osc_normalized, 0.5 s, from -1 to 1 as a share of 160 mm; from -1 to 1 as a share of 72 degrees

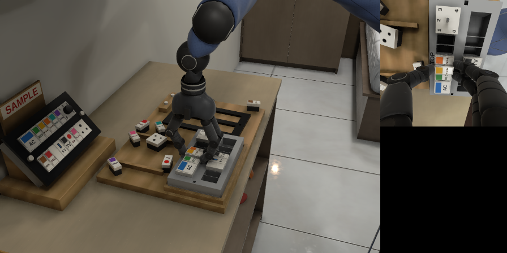R 735 50 87, -1 2 -100, -99 16 1, 40, tips 0 -32 176, 15 30 178, -15 31 178. Base. Camera 587 876 697, 16 -83 -54, -98 -18 -1

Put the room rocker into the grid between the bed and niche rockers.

[-0.132, 0.021, 0.130, -0.002, 0.044, 0.005, 0.39, 0.000, -0.034, 0.004, 0.000, 0.031, 0.004, 0.000, 0.025, 0.004, 0.000, 0.000, 0.000]
